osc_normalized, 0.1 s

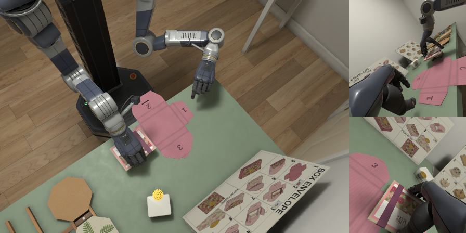R 514 -153 57, 0 0 -100, 100 6 0, 96, tips 15 -14 122, 21 105 125, 4 103 125, -13 102 121, -27 99 105. L 472 166 83, 33 -47 -82, -47 67 -57, 15, tips 15 -26 124, 15 -67 125, 6 -44 74, -10 -40 66, -22 -39 59. Base. Camera 753 -239 985, -25 29 -92, 60 80 8

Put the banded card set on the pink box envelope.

[-0.024, 0.133, 0.041, 0.000, 0.000, -0.012, -0.84, 0.000, 0.000, 0.000, 0.000, 0.000, 0.000, 0.000, 0.000, 0.000, 0.000, 0.000, 0.000, 0.000, 0.000, 0.000, 0.000, 0.000, 0.000, 0.000, 0.000, 0.000, 0.69, 0.000, 0.000, 0.000, 0.000, 0.000, 0.000, 0.000, 0.000, 0.000, 0.000, 0.000, 0.000, 0.000, 0.000, 0.000, 0.000, 0.000, 0.000]
